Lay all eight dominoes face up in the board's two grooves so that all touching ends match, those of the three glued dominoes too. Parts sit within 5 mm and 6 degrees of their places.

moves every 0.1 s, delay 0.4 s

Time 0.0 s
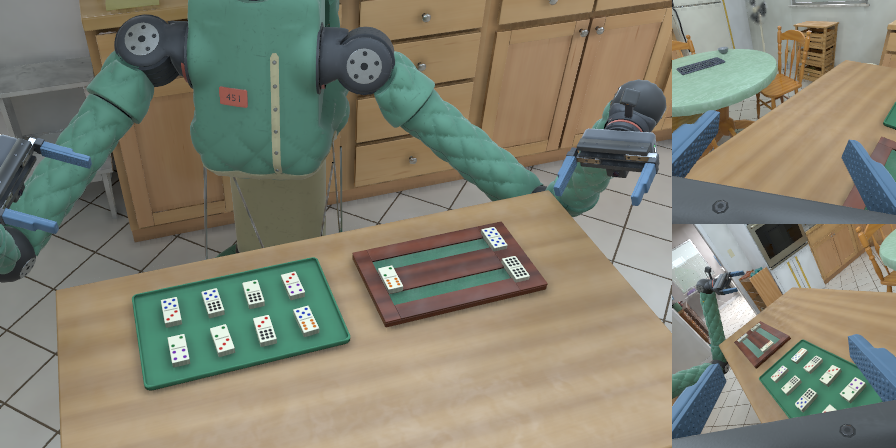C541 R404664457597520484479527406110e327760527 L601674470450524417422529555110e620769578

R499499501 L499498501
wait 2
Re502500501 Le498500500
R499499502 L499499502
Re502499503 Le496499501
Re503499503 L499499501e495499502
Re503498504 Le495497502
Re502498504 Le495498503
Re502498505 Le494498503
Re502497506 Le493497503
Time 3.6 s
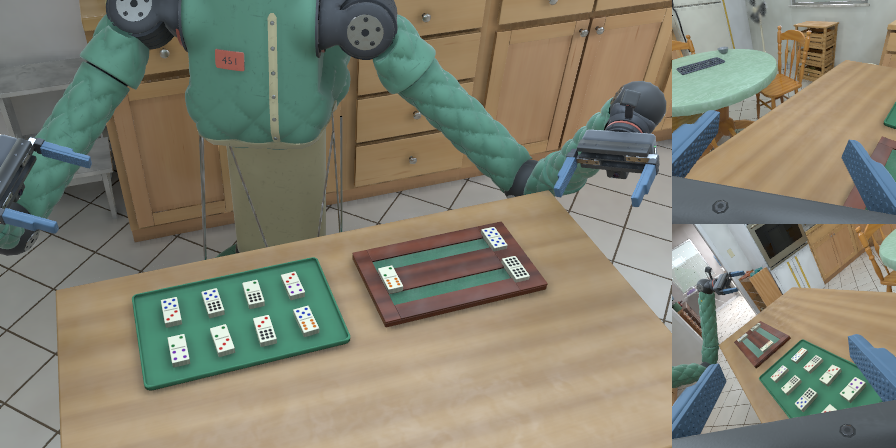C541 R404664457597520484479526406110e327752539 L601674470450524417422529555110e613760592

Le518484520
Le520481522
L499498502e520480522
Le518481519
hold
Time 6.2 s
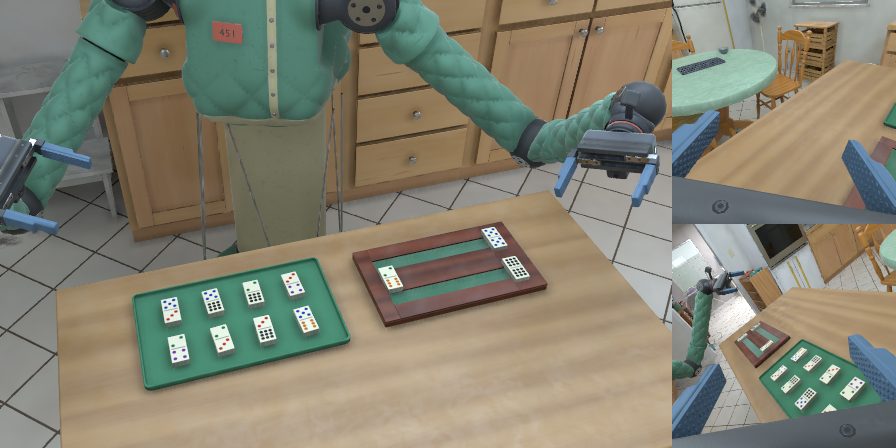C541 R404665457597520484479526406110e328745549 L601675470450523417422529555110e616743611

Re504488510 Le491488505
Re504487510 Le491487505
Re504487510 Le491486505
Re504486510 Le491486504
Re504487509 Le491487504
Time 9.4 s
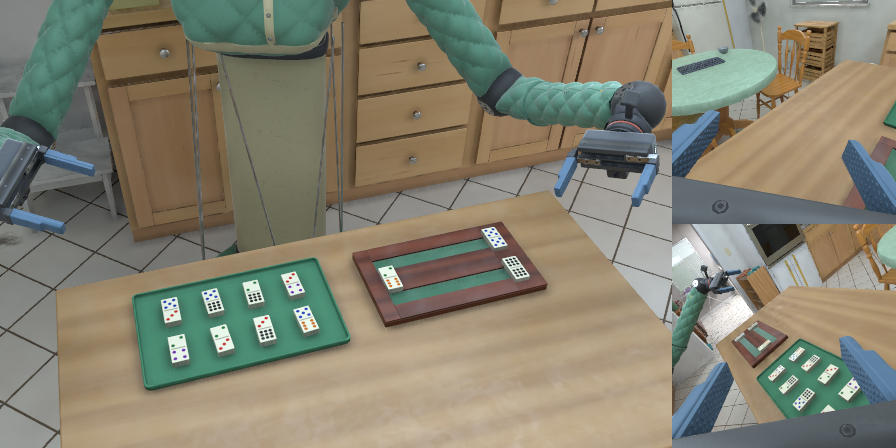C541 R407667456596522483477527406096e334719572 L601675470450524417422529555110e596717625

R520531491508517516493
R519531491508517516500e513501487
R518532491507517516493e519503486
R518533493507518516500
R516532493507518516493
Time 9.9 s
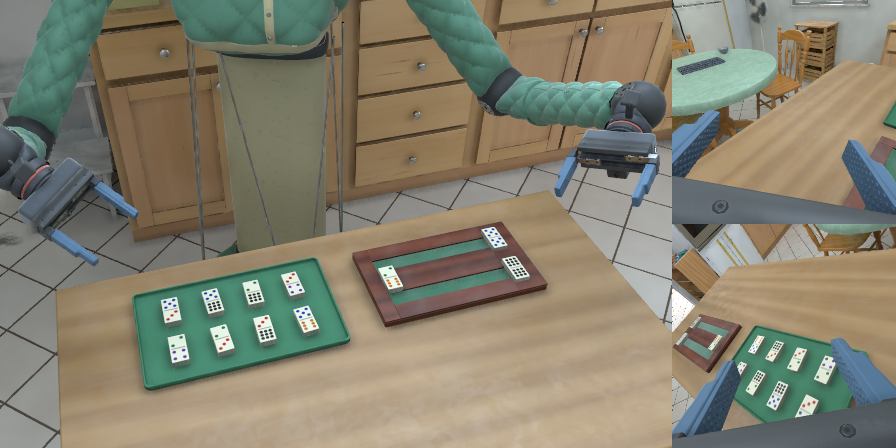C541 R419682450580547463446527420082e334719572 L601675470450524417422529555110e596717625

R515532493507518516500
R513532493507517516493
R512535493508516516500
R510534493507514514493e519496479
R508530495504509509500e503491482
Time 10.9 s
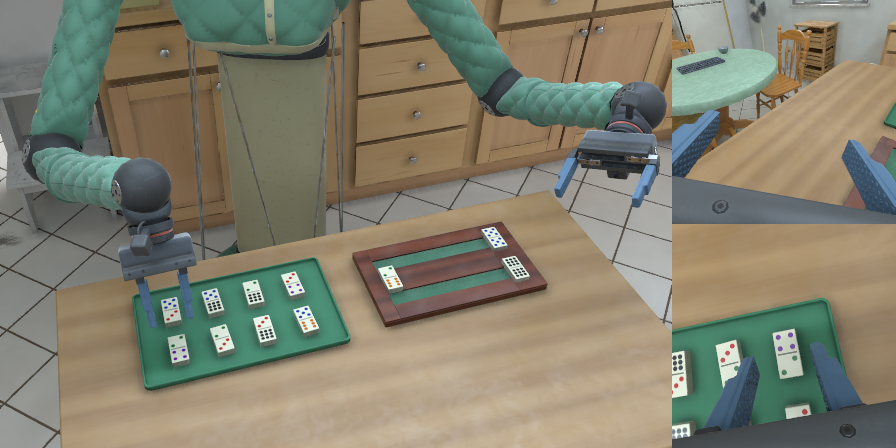C541 R435716441518585451405501468047e351719557 L601675470450524417422529555110e596717625

R500500500
R501506497
R502512492
R502517490
R503518490
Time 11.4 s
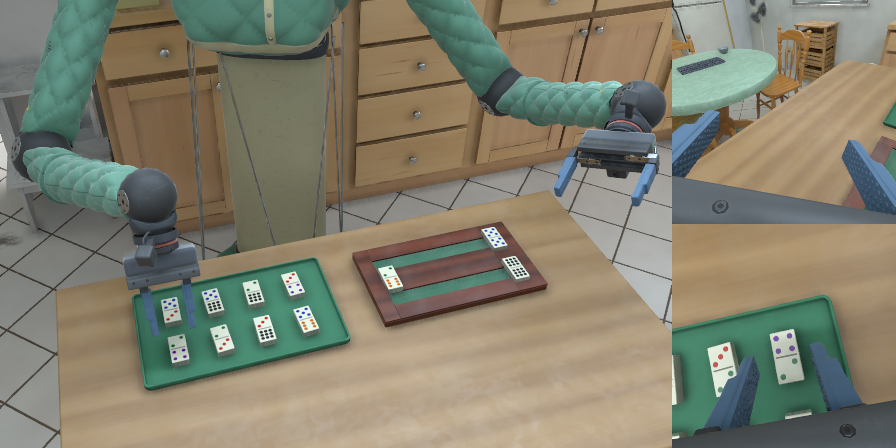C541 R436721440515586451405499469047e348716556 L601674470450524417422529555110e596717625

R502514492
R501509495
hold
hold
hold
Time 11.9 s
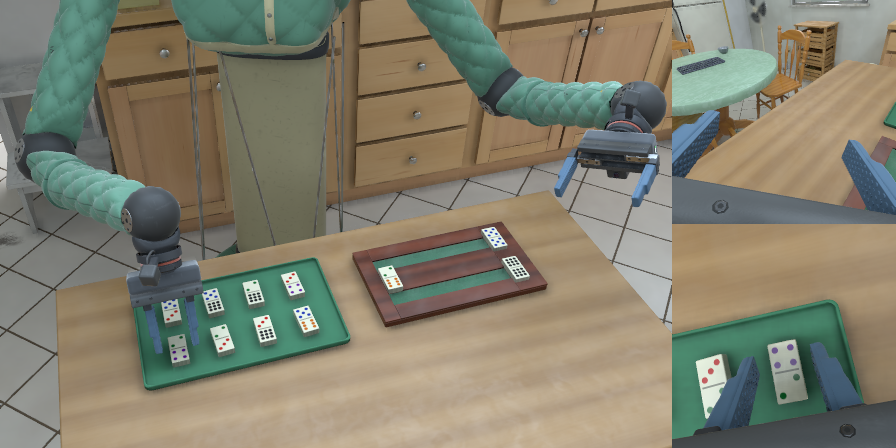C541 R437728436515586451405500469047e350717555 L601675470450524417422529555110e596717625

R499499501500500500472
hold
hold
hold
hold
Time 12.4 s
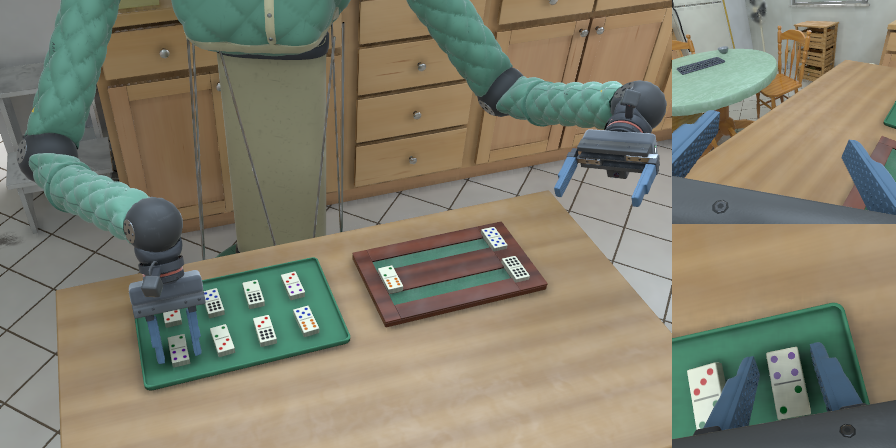C541 R438730435515586451405499469047e351717555 L601675470450524417422529555110e596717625

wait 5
R498497502
hold
hold
hold
R502490504e497493491
R506481507e490486485
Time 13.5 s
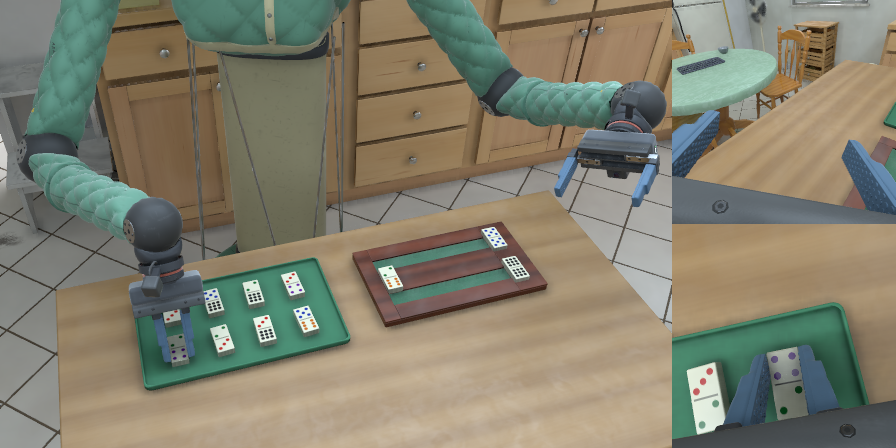C541 R437730435515586451405499469027e351717555 L601675470450524417422529555110e596717625

R516473514500496499500e494486484
R528472521501491499500
R537475526501485500500
R543478527501479500500
R545483528501476499500
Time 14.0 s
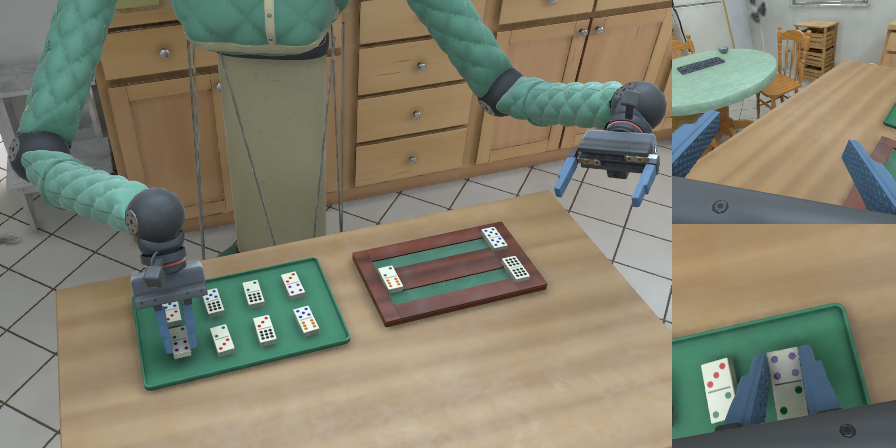C541 R439726436515586451405499469027e348715553 L601675470450524417422529555110e596717625

R545487528502475499500
R545489528502475499500
R546490528501475499500e519496485
R546491529501475499500e521497485
R546492529501475499500e523495484
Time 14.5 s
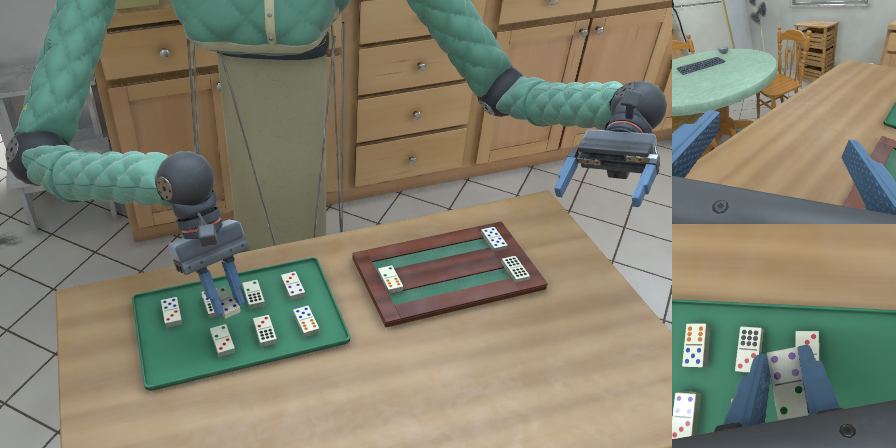C541 R460715450530586460420500440027e350711547 L601675470450524417422529555110e596717625

R545494529501475499500e524494484
R545496528501475499500e527494484
R544498528501475499500
R545499529501475499500
R544501529501476499500
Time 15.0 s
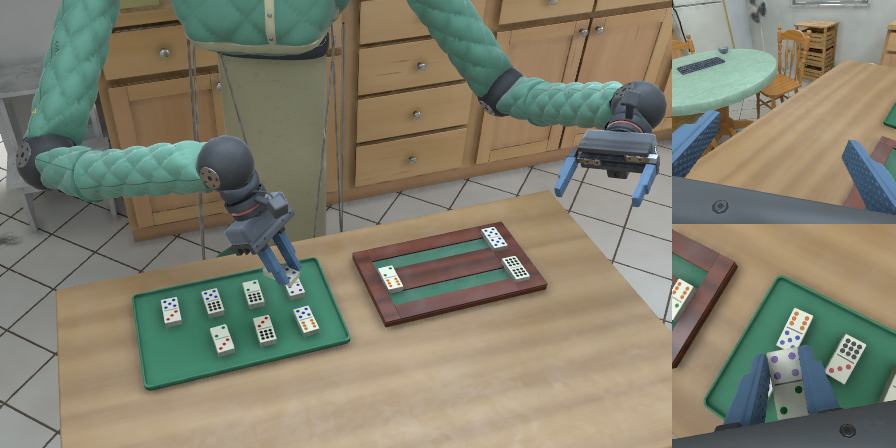C541 R484711464545587479454502411027e358708540 L601674470450524417422529555110e596717625

R545502529501475499500
R544505528501476500500e539495487
R543508528501476500500e541496489
R541515527501480499500e539499494
R535519522501486499500e533501498
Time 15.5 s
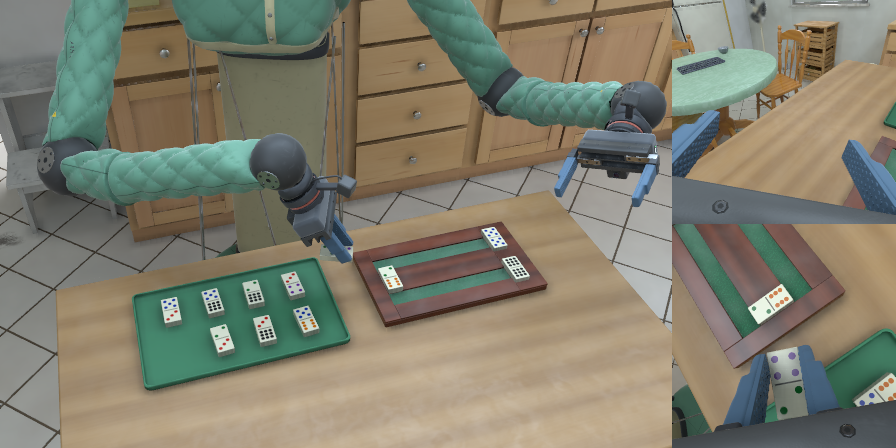C541 R507712478550586501496504400027e371705532 L601675470450524417422529555110e596717625

R523520515e523504502
R511517509500498500500e513505504
R502510503
hold
hold
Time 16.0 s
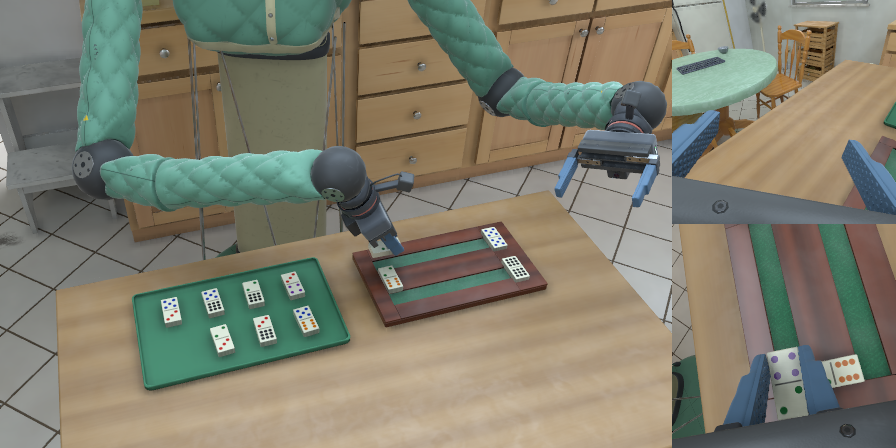C541 R529719491547586520530506405027e389704528 L601675470450524417422529555110e596717625

hold
R499503502
R499507502499499499500
R499507500
R500504498
R500502498
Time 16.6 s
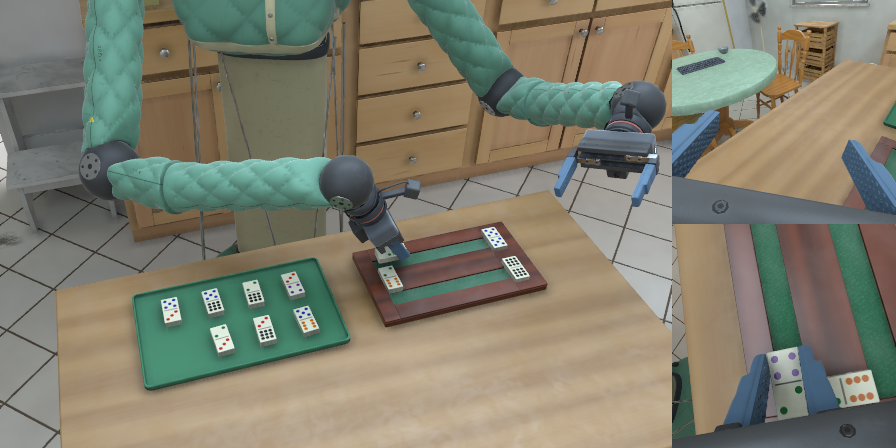C541 R530724492547586520531506405027e391706529 L601675470450524417422529555110e596717625

R499502500
R497503500499500499500
R496503500497500499500
R496501500496500499500
R497499501496500499520
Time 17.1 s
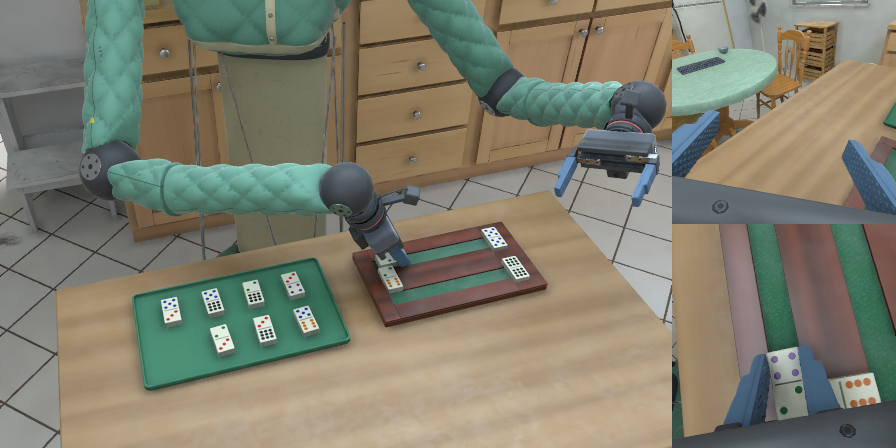C541 R530727492547586520531505405027e391706530 L601675470450524417422529555110e596717625

hold
hold
hold
hold
hold
